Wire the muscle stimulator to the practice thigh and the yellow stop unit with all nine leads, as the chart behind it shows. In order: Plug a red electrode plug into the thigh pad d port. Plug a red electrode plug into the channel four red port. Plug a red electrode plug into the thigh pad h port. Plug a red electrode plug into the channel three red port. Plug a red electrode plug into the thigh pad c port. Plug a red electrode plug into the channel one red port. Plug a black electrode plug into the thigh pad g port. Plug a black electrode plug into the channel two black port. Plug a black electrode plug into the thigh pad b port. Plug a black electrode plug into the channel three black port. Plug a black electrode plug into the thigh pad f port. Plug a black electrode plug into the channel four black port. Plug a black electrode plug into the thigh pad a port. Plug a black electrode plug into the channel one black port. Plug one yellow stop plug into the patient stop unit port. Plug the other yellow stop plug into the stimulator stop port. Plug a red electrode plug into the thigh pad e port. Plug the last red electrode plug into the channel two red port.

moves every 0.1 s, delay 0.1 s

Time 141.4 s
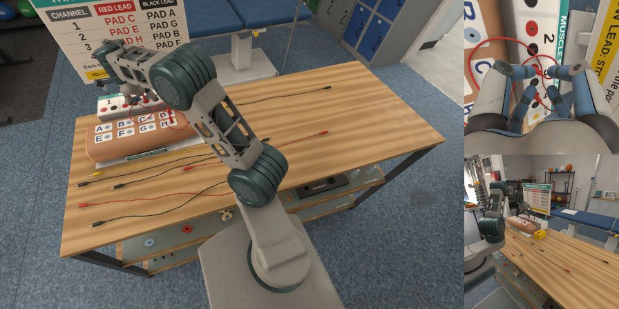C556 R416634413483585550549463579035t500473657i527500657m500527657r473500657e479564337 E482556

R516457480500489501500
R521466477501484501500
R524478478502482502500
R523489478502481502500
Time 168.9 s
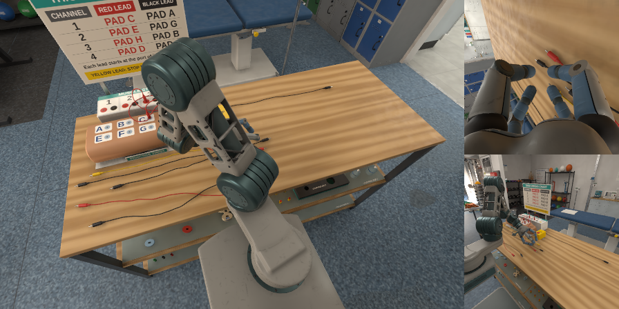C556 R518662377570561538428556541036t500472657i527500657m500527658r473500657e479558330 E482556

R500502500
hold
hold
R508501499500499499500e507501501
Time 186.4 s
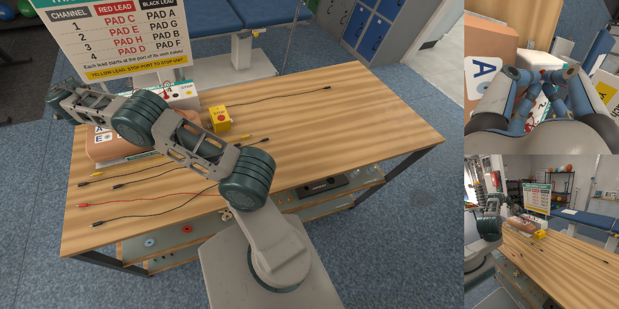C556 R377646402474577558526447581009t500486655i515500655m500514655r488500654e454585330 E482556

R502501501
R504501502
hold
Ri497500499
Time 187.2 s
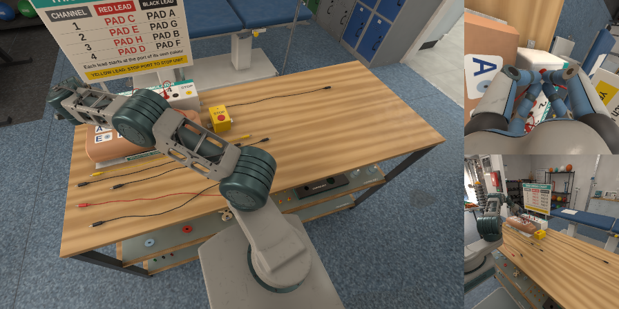C556 R377647402474577558526447581009t500486655i515500656m500514655r488500654e454585331 E482556

R499500500
hold
hold
R501501500t500498500i498500499m500499499r499500500
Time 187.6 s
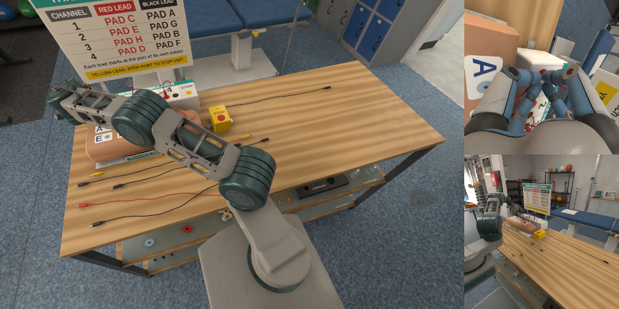C556 R377647402474577558526447581009t500486655i515500656m500514655r488500655e454585330 E482556

R501501499t500494502i504500501m500505501r493500502
R501500498t500490503i509500502m500510502r488500503
Rt500489503i511500502m500511503r488500503
R500501499t500488503i508500501r489500502
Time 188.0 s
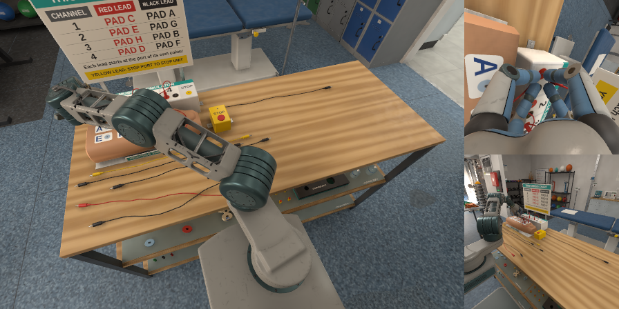C556 R377646402474577559526447581018t500483655i520500657m500520657r482500656e454585330 E482556

Rt500488502m500504500r491500501
R499502500t500488503m500502500r491500502
R498502501t500488504
R497501502497500500500t500489504r494500502
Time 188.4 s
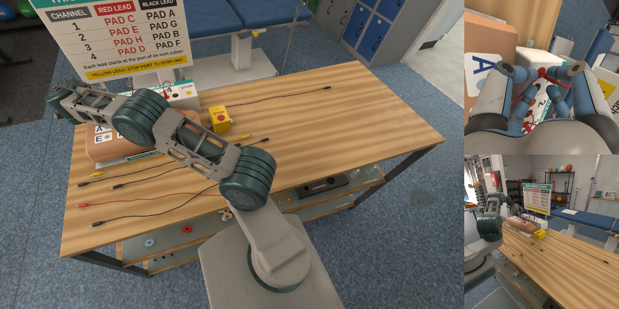C556 R377645402474577559526447581029t500478655i525500657m500525657r475500657e454585330 E482556

R497501503492500501500t500489504
R496499505489500502500
R496498506488500502500
R496498504491500501500t500499500i498500499m500498499r502500499
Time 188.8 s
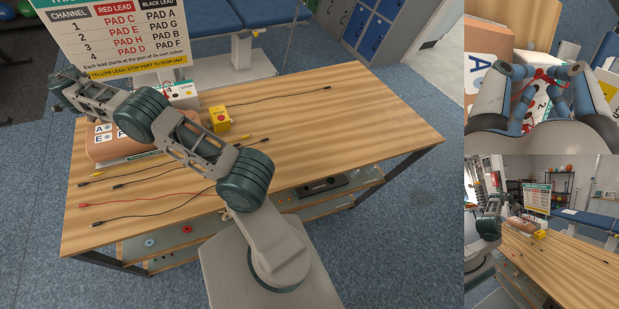C556 R376644404472582549527457586035t500471658i525500657m500525658r471500658e454586333 E482556

Rt500503499r504500499
hold
R501499501500500501500t500503499m500499500
Rt500501500i501500501m500501501
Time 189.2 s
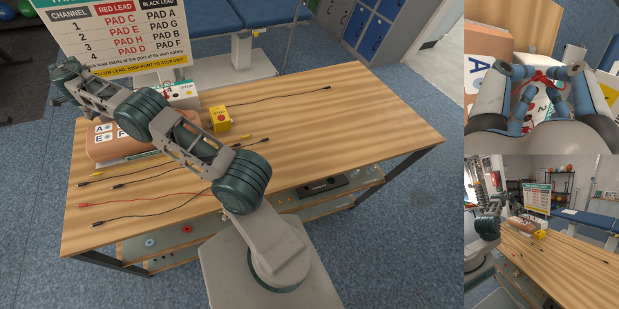C556 R376644404472585545527463589032t500473657i524500657m500524657r474500657e453588336 E482556

Ri500500501m500500501
Rm500499500r501500500
Rt500501500i501500500m500501500
R500499500
R499498501
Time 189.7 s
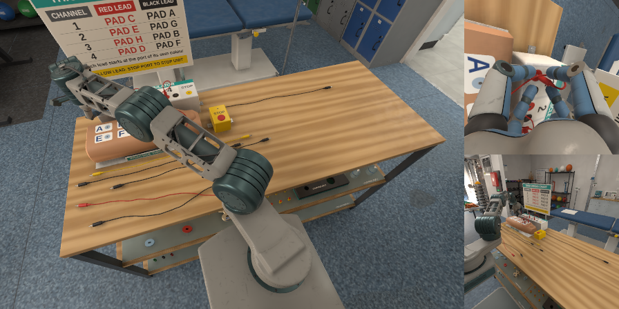C556 R376644404471585545528463589031t500473657i524500657m500524657r475500657e453587336 E482556

R498498503
R498499502
hold
hold
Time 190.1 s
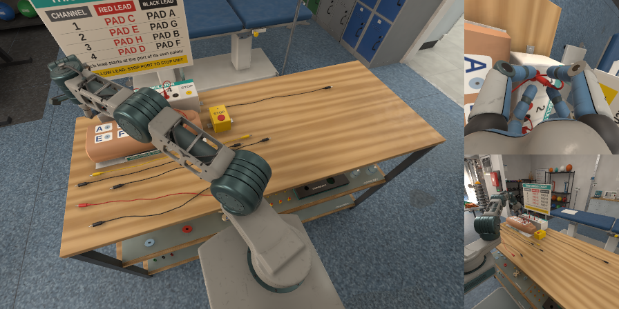C556 R375643405471585544528463589032t500474657i525500657m500525657r475500657e452588336 E482556

hold
Rt500507500i493500500m500493500r507500500
Rt500512500i488500500m500488500r511500500
Rt500502499i496500499m500496499r503500499
Rt500508496i487500494m500487494r513500494
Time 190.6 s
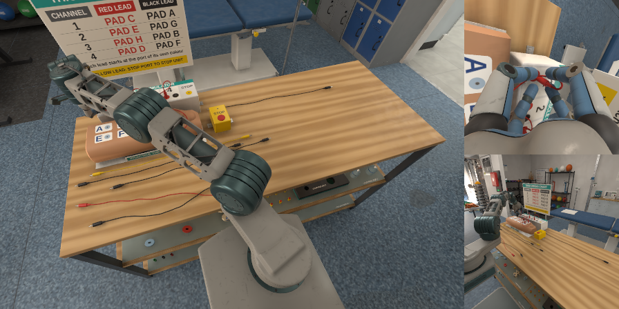C556 R375643405471585545528463589021t500480658i520500658m500520658r480500657e452588336 E482556

Rt500514493i478500488m500478488r522500488
Rt500518491i474500485m500474485r526500485
Rt500514493r523500487
R500500501
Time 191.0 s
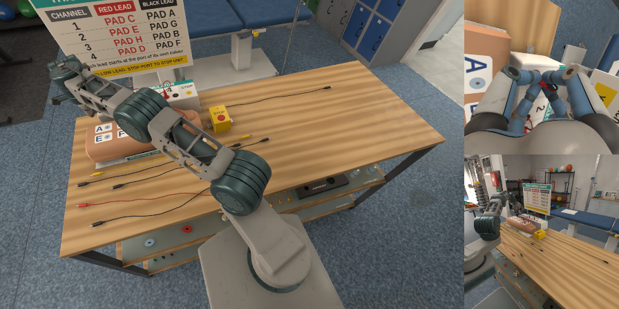C556 R375643405472585544528463589007t500487655i514500655m500513655r487500655e452588336 E482556

hold
hold
R499501501
hold
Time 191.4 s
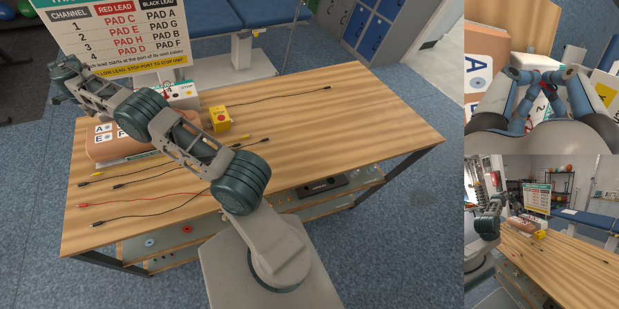C556 R375643405472585544528463589007t500487655i514500655m500513655r487500655e452588336 E482556

hold
R500502501
R500503501
R500504500
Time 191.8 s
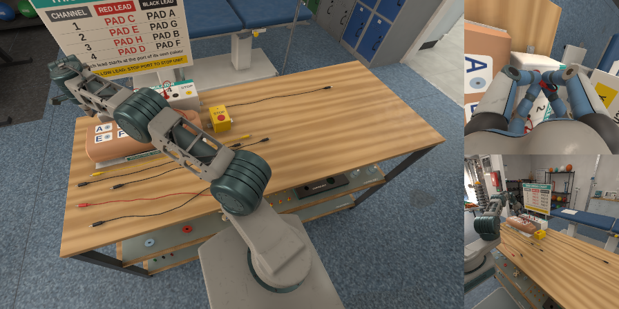C556 R375644405472585544528463589007t500487655i514500655m500513655r487500655e452588336 E482556

R501505500
R501505501
R500507501
R500508501
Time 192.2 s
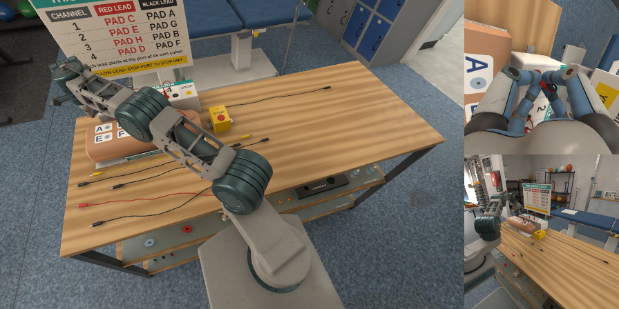C556 R375644405471585545528463589007t500487655i513500655m500513655r487500655e453588336 E482556

R500508501
R500509500
R500510500
R500512500
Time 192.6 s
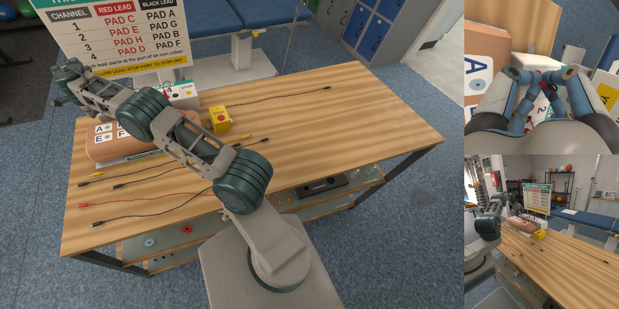C556 R375645405471584545528462588007t500487655i514500655m500513655r487500655e453588337 E482556

R500513500
hold
hold
R499513503
R498513505
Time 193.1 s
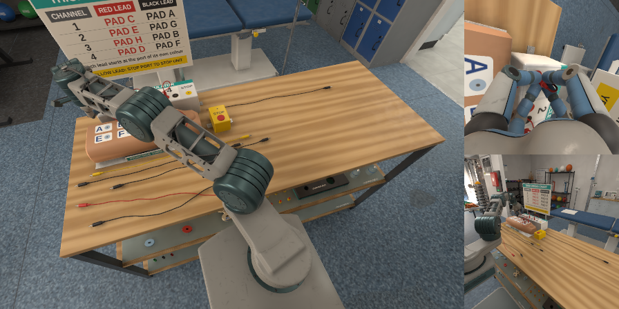C556 R375645405470584545528462588007t500487655i514500655m500513655r487500655e453588337 E482556

R498512504
R498510501
R500507500
R501507500
